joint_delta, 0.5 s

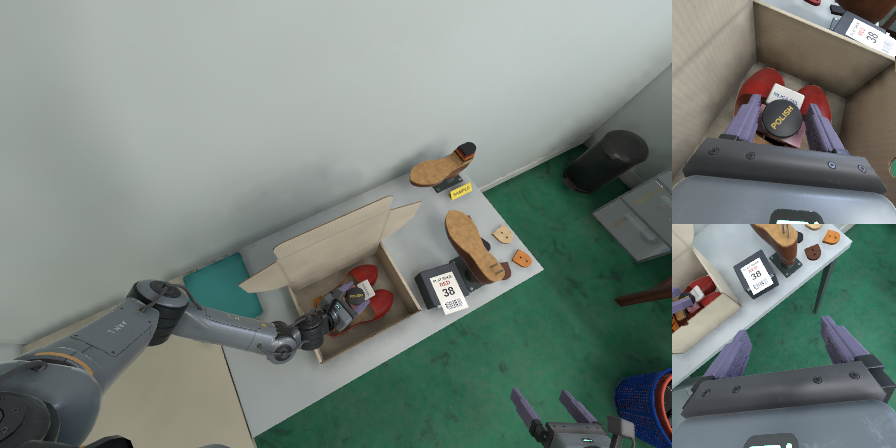R joints -19 101 -58 125 28 -12 -109, 289 -406 1078, 62 23 -75, 31 -95 -4, 94. L joints 26 25 -104 77 38 -26 -126, 398 21 887, 72 -39 -57, -48 -88 0, 61. Torso joints 680. Base. Head 20 66. Camera 216 20 1790, 38 14 -91, 34 -94 0

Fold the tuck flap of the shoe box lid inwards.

R537504565523357482679500 L528539485598507447472500 B500500500
